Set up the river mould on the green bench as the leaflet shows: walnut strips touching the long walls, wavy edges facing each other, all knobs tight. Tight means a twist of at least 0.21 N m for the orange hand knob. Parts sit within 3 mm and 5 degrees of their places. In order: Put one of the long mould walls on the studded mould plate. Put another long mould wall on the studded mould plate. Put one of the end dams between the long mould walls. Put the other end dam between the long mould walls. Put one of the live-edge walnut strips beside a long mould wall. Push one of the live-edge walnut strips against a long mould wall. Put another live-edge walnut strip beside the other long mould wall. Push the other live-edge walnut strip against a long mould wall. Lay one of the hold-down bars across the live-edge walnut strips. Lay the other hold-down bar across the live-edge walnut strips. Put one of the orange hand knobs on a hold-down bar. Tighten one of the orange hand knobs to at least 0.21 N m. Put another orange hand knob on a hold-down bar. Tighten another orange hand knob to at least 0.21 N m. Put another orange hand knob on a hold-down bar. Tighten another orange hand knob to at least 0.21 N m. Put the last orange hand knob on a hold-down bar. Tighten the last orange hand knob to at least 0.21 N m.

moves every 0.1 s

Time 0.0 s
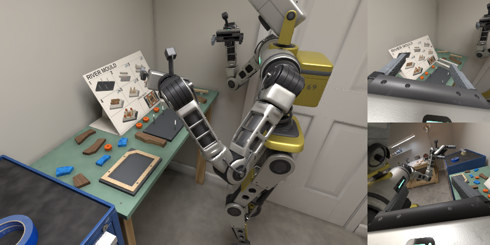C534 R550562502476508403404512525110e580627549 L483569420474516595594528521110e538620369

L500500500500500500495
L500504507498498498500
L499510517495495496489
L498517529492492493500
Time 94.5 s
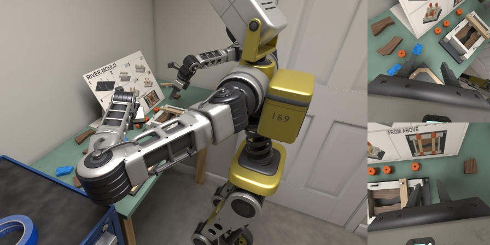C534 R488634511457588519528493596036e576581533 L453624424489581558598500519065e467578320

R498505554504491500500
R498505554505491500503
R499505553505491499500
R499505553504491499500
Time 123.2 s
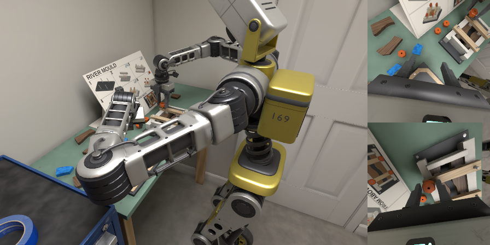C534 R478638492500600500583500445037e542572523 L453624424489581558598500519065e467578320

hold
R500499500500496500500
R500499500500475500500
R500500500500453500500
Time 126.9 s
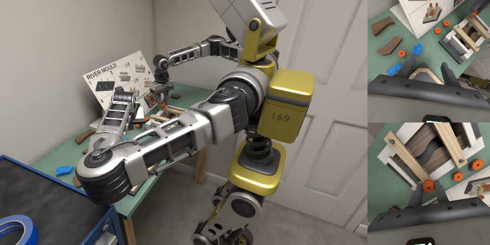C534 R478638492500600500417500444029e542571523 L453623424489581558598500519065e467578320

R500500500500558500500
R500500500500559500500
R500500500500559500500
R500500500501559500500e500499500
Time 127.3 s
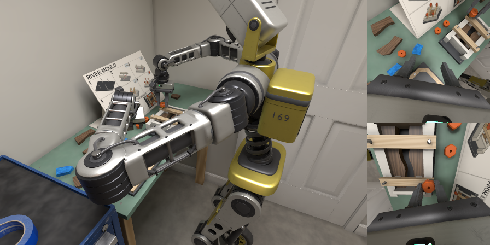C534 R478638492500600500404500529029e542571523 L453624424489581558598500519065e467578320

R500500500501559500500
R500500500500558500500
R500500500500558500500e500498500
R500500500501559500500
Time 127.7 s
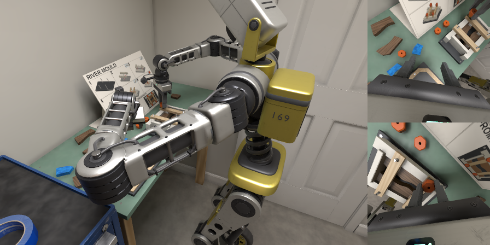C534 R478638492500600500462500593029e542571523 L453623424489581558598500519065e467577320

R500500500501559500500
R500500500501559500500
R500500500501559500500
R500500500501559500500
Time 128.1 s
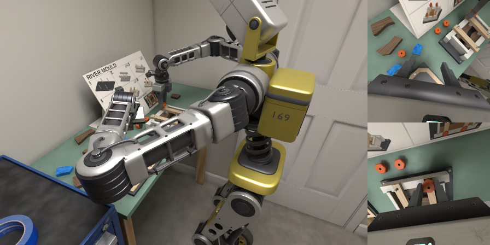C534 R478638492500600500549500587029e542572523 L453624424489581558598500519065e467577320

R500500500501558500500e500500500
R500500500501558500500
R500500500500559500500
R500500500500559500500e499497500
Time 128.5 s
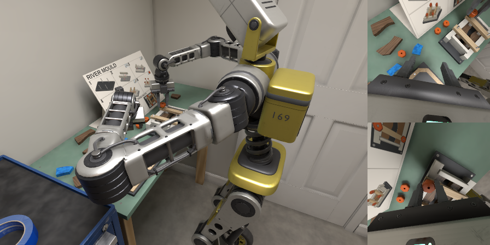C534 R478638492500600500599500517029e542573523 L453624424489581558598500519065e467578320

R500500500500559500500
R500500500500555500500
R500500500500534500500
R500500500500512500510
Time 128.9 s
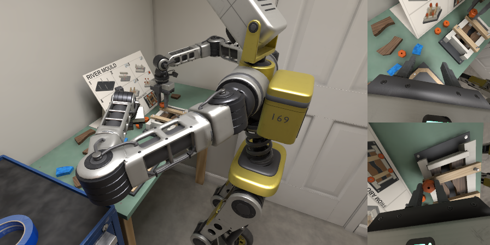C534 R478638492500600500584500446029e542572523 L452623424489581558598500519065e467578320

R500500500500502500508
hold
hold
R500500500500496500500
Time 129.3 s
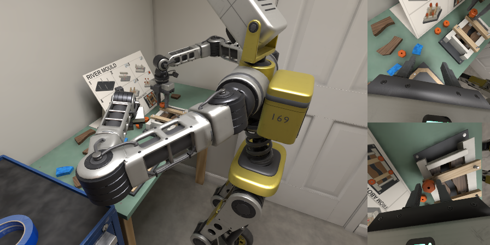C534 R478638492500600500583500445037e542572523 L453624424489581558598500519065e467578320

R500500500500475500500
R500500500500453500500
R500500500500443500500
R500500500500441500500
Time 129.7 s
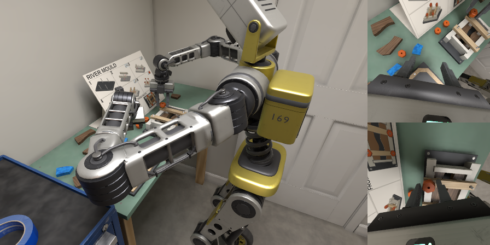C534 R478638492500600500600500501037e542572523 L453624424489581558598500519065e467578320

R500500500500441500500
R500500500500442500500
R500500500500442500500e500496500
R500500500500441500500
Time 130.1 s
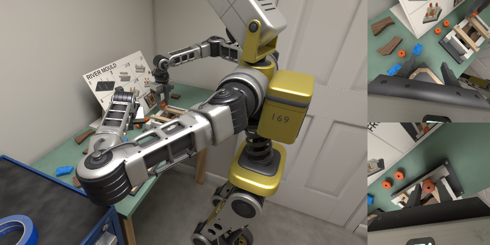C534 R478638492500600500562500578037e542572523 L453623424489581558598500519065e467578320

R500500500500441500500
R500501500500441500500
R500500500500442500500
R500500500500442500500
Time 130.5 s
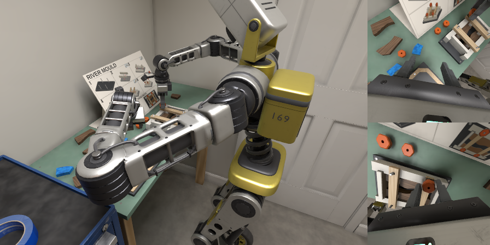C534 R478638492500600500478500598037e542572523 L453624424489581558598500519065e467578320

R500500500500441500500
R500500500500441500500
R500500500500441500500e500497500
R500500500500441500500
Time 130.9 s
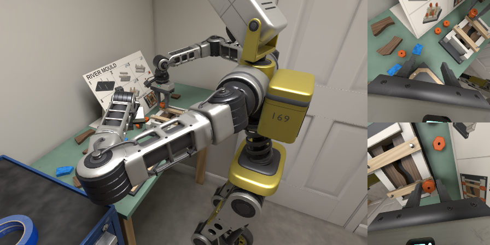C534 R478638492500600500410500544037e542571523 L453623424489581558598500519065e467578320

R500500500500442500500
R500500500500442500500
R500499500500441500500
R500500500500441499500
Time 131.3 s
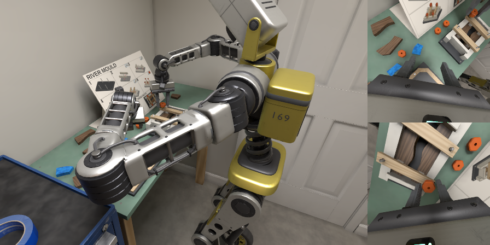C534 R478638492500600500409500458037e542571523 L453624424489581558598500519065e467578320

R500500500500442499500
R500500500500442500500
R500500500500441500500e499495500
R500500500500445500462
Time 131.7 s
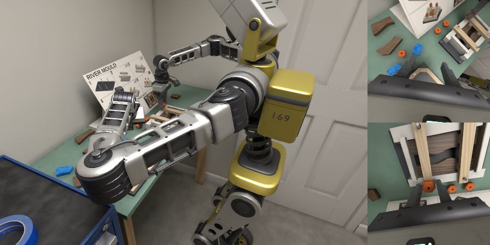C534 R478638492500600500476500403037e541570523 L453624424489581558598500519065e467578320

R500500500500466500500
R500500500500488500500
R500500500
hold
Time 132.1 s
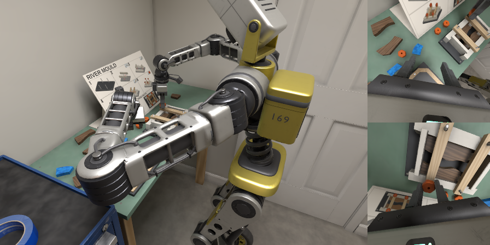C534 R478638492500600500507500400029e541570523 L453624424489581558598500519065e467578320

hold
R500500500500525500500
R500500500500550500500
R500500500500558500500
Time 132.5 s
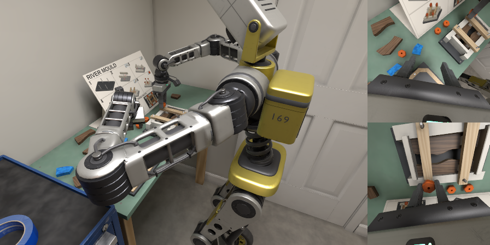C534 R478638492500600500460500408029e541570523 L453624424489581558598500519065e467578320

R500500500500559500500
R500500500500559500500
R500500500500559500500
R500500500500559500500e500498500
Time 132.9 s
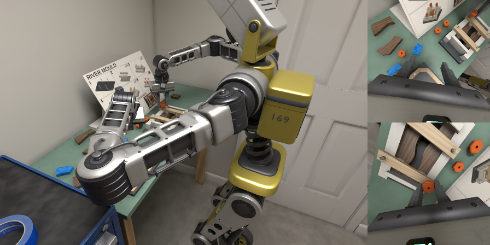C534 R478638492500600500403500474029e541571523 L453624424489581558598500519065e467578320

R500500500500558500500
R500500500500558500500
R500500500501559500500
R500500500501559500500
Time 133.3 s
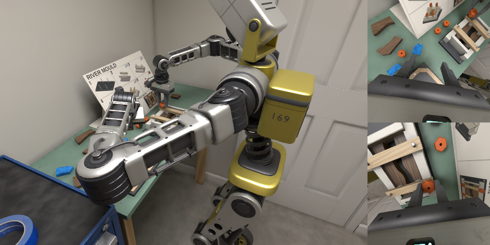C534 R478638492500600500419500559029e541571523 L453624424489581558598500519065e467578320

R501500500500559500500
R501500500500559500500
R501500500501559500500e500498500
R501500500501558500500
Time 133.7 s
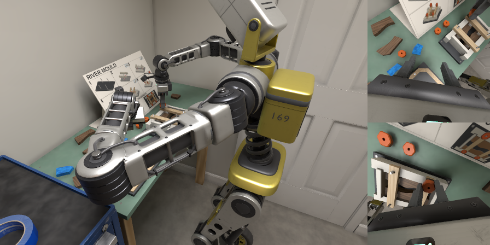C534 R478638492500600499495501600029e542572523 L452623424489581558598500519065e467578320

R501500500501558500500
R501500500501559500500
R501500500501559500500
R501500500501559500500e500499500
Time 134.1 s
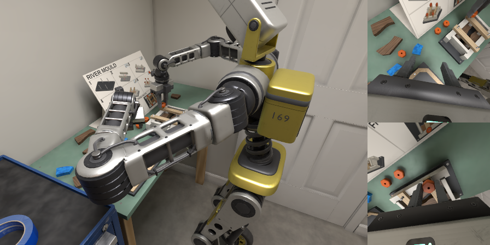C534 R478638492500600500575501566029e542572523 L452624424489581558598500519065e467578320

R501500500501559500500
R501500500500558499500
R500500500500558499500
R500500500500559500500e500499500
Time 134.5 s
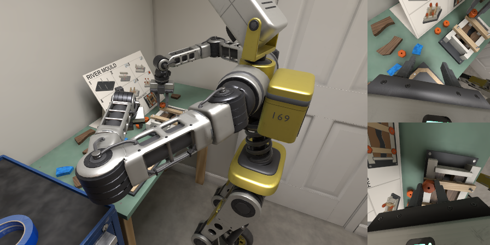C534 R478638492500600500599500484029e542573523 L453624424489581558598500519065e467578320

R500500500500555500500
R500500500500534500500
R500500500500512500510
R500500500500502500508
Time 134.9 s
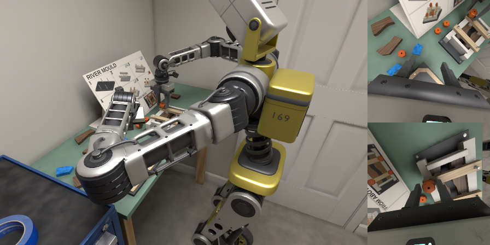C534 R478638492500600500583500445039e542573523 L453624424489581558598500519065e467578320

hold
hold
R500500500500496500500
R500500500500475500500
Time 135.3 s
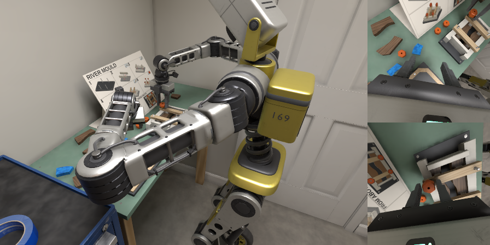C534 R478638492500600500587500451037e542573523 L453624424489581558598500519065e467578320

R500499500500453500500
R500499500500443499500
R500500500500442500500
R500501500500442500500
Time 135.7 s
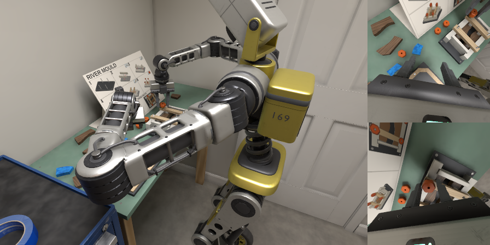C534 R478638492500600500594500533037e542572523 L453624424489581558598500519065e467578320

R500500500500441500500e499495500
R500500500500441500500
R500500500500441500500
R500500500500441500500
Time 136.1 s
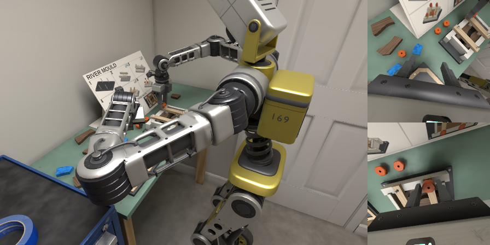C534 R478638492500600500533500594037e542571523 L453623424489581558598500519065e467578320

R500500500500442500500
R500500500500442500500
R500500500500441500500
R500500500500441500500
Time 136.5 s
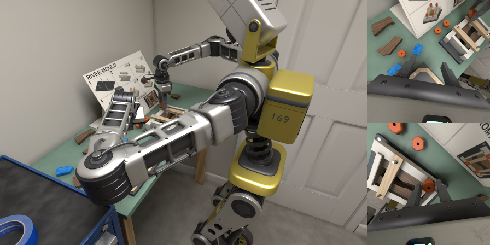C534 R478638492500600500447500585037e542572523 L453624424489581558598500519065e467578320

R500500500500441500500e500497500
R500500500500441499500
R500500500500442500500
R500500500500442500500
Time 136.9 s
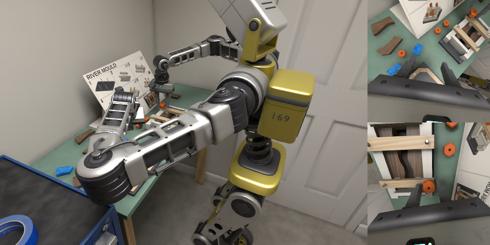C534 R478638492500600500401500512037e542571523 L453624424489581558598500519065e467578320

R500500500500441500500
R500500500500441500500
R500500500500441500500
R500500500500442499500
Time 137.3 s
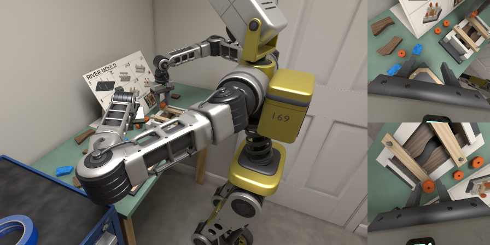C534 R478638492500600500428500430037e542571523 L453624424489581558598500519065e467578320

R500500500500442499500e500496500
R500500500500441500500
R500499500500445500462
R500500500500466500500
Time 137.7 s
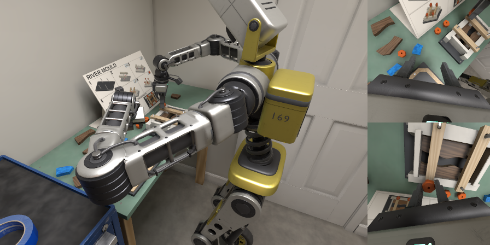C534 R478638492500600500502500400029e542570523 L453624424489581558598500519065e467578320

hold
hold
R500500500500500500500
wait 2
R500500500500524500500
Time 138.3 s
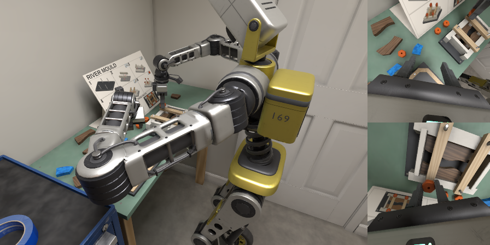C534 R478638492500600500502500400029e542570523 L453624424489581558598500519065e467578320

R500500500500548500500
R500500500500557500500
R500500500500557500500e500499500
R500500500500557500500
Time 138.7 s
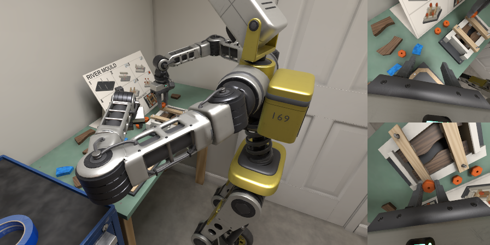C534 R478638492500600500426500433029e541571523 L453624424489581558598500519065e467578320

R500500500500557500500
R500500500500558500500
R500500500500558500500
R500500500500557500500e500498500
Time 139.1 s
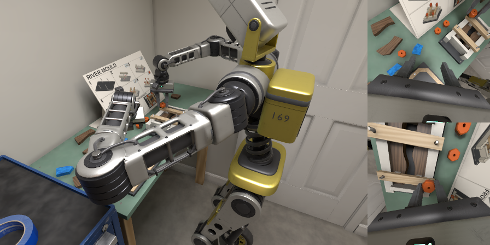C534 R478638492500600500401500514029e542571523 L453624424489581558598500519065e467578320

R500500500500557500500
R500500500500557500500
R500500500501557500500
R501500500501558500500
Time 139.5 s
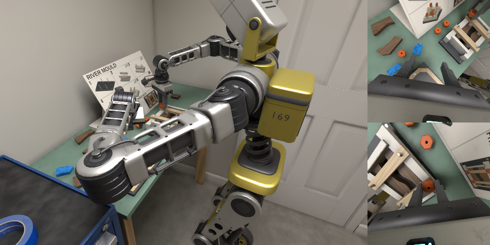C534 R478638492500600500447500585029e542571523 L452624424489581558598500519065e467577320

R501500500500558500500
R501500500500557500500e499497500
R501500500501557500500
R501500500501557500500
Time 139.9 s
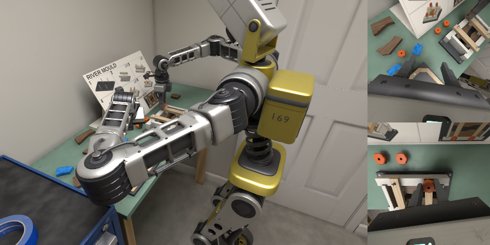C534 R478638492500600500531500595029e542571523 L452624424489581558598500519065e467578320

R501500500501557500500
R501500500501557500500
R501500500500558500500
R501500500500558500500
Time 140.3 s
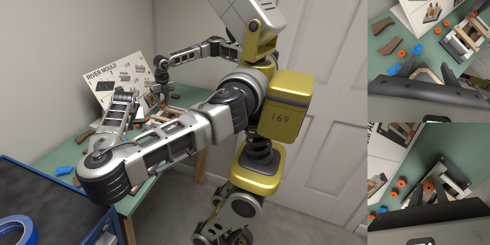C534 R478638492500600500593500538029e542572523 L452624424489581558598500519065e467578320

R500500500500557500500
R500500500500552500500
R500500500500545500500e498499499
R500500500500535500500
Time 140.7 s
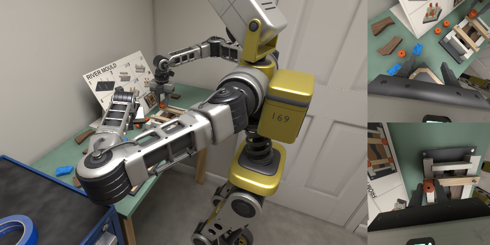C534 R478638492500600500595500468029e542572523 L453624424489581558598500519065e467578320

R500500500500526500500
R500500500500515500500
hold
hold
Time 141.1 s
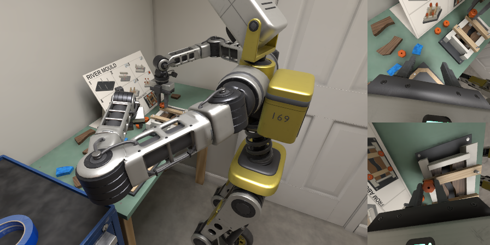C534 R478638492500600500588500453029e542572523 L453624424489581558598500519065e467578320

R500500500500502500513
hold
hold
hold
hold
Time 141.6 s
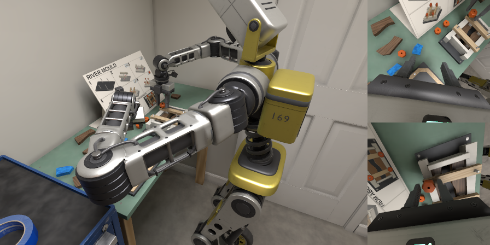C534 R478638492500600500587500451042e542573523 L453624424489581558598500519065e467578320

hold
R500488500
R500476500500497500500
R495474497503482500500
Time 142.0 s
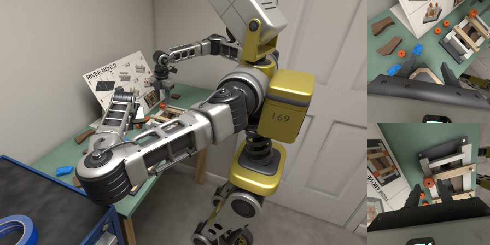C534 R478632492500600501590501456042e542570523 L453624424489581558598500519065e467578320

R490480494506466499503
R487491492508457499500
R486502491509453500500
R484506491509451502500e489495492
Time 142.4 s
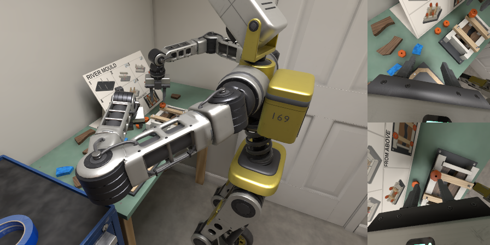C534 R472629488495599512598502521045e536567519 L453624424489581558598500519065e467578320

R483507490508451504500
R483507489507451505500
R484507489506451506500
R483507488505451507500
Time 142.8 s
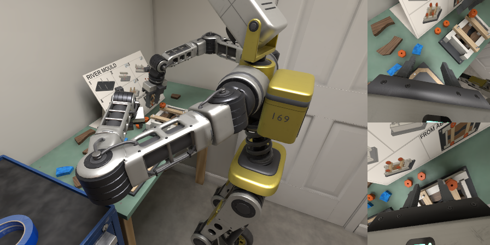C534 R465632483477597511557504582045e534567518 L453624424489581558598500519065e467578320

R483507487504452508500
R484507486503451509500
R484507486502451509500e506507504
R485506486500453509500e505509503
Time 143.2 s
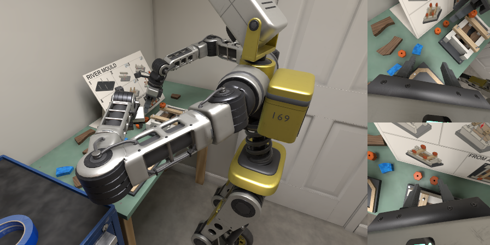C534 R457635476463592492486503599045e537570520 L453623424489581558598500519065e467578320

R487506485499455508500e502511501
R489507485498457507500
R489505486496458507500
R491507487496459507500
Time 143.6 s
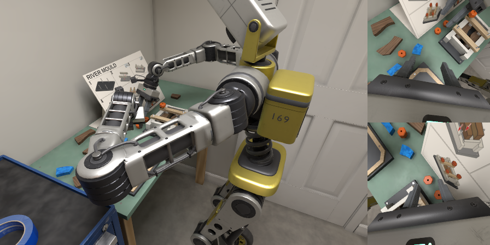C534 R453638470467587464429503570045e536577519 L453624424489581558598500519065e467578320

R493510488496462506500
R494513489497470505500
R497516494498483503500
R500514499
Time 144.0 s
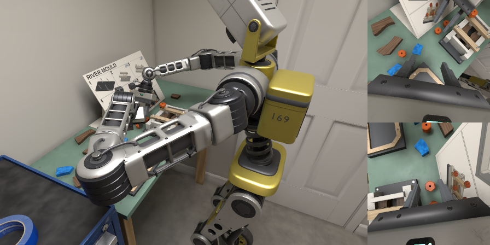C534 R451644466479584450408501540045e531585513 L452624424489581558598500519065e467578320

R500508500
hold
R500501500
hold
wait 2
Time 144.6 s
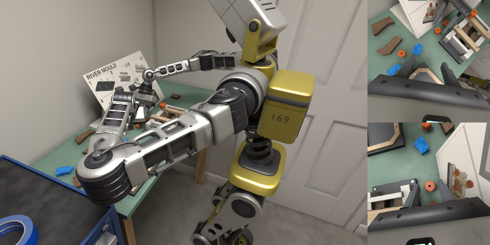C534 R451645466478584450408500540045e531586512 L453624424489581558598500519065e467578320

R500501500
R500503500
R499504500500500500497
R499505500500501500500
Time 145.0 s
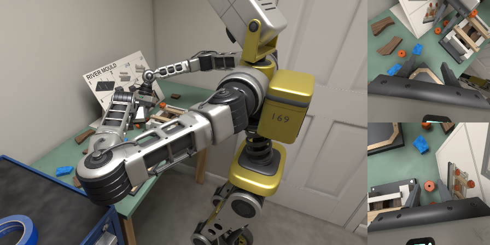C534 R451647466478584450409500540042e531587512 L453624424489581558598500519065e467578320

R500505500
R501505500
R500505500
R500505500
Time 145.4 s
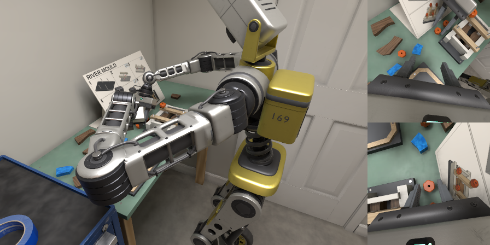C534 R451649466478584451409500541042e531588512 L453624424489581558598500519065e467578320

R500505500500500500497
R500505500
R500505500
R500505500
